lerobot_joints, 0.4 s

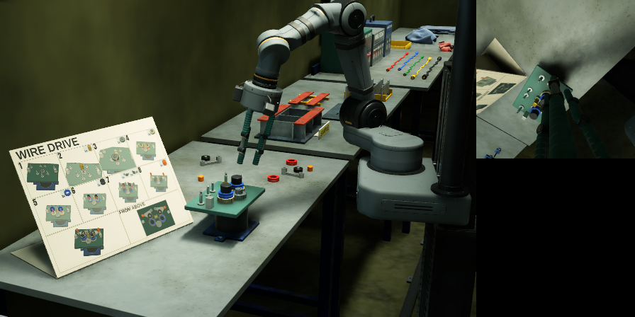R joints 53 -94 10 105 -25 64 52, 452 86 166, 21 4 -98, -41 -90 -13, 38. Torso joints 716. Base. Camera 180 1736 699, 17 -94 -31, -98 -18 1
{"j1.pos": 53.5, "j2.pos": -94.0, "j3.pos": 9.8, "j4.pos": 105.1, "j5.pos": -25.0, "j6.pos": 63.7, "j7.pos": 52.2, "grip.pos": 30, "t1.pos": 715.7, "forward.pos": 0.0, "left.pos": 0.0, "turn_left.pos": 0.0}

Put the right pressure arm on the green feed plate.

{"j1.pos": 62.6, "j2.pos": -100.0, "j3.pos": 0.8, "j4.pos": 121.2, "j5.pos": -30.6, "j6.pos": 49.8, "j7.pos": 46.1, "grip.pos": 30, "t1.pos": 715.7, "forward.pos": 0.0, "left.pos": 0.0, "turn_left.pos": 0.0}
